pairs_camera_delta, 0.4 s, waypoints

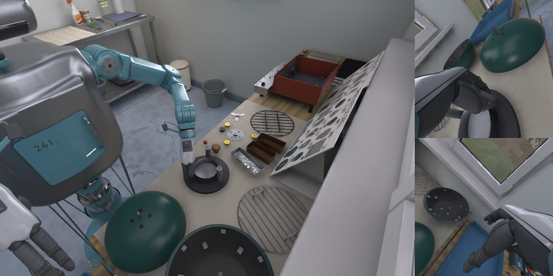R -264 176 346, 5 73 68, 78 40 -48, 96, tips 15 -12 123, 21 106 124, 4 106 125. L -71 127 810, 7 73 68, -11 -67 74, 13, tips 15 -33 125, 24 -60 125, 6 -62 125. Base. Camera 1492, -5 -73 -68

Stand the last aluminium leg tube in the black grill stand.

L: position x=+0 y=+0 z=+0 rotation rx=+0.0 ry=+0.1 rz=+0.0 grip=+5 thumb thumb_x=+0 thumb_y=+3 thumb_z=+0 index index_x=+0 index_y=-3 index_z=+0 middle middle_x=+0 middle_y=-3 middle_z=+0
